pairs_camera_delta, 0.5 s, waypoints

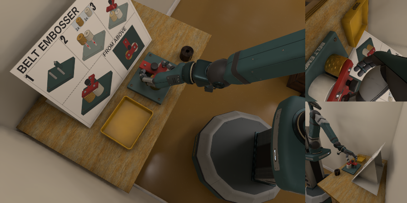R 7 -109 716, -40 -49 77, -86 49 -13, 61, tips 14 9 124, 21 87 125, 4 83 125. Camera 718, 3 -34 -94

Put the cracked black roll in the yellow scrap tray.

position x=+29 y=-33 z=-28 rotation rx=-0.6 ry=+0.5 rz=+3.7 grip=-2 thumb thumb_x=+0 thumb_y=+0 thumb_z=+0 index index_x=+0 index_y=-3 index_z=+0 middle middle_x=+0 middle_y=+1 middle_z=+0
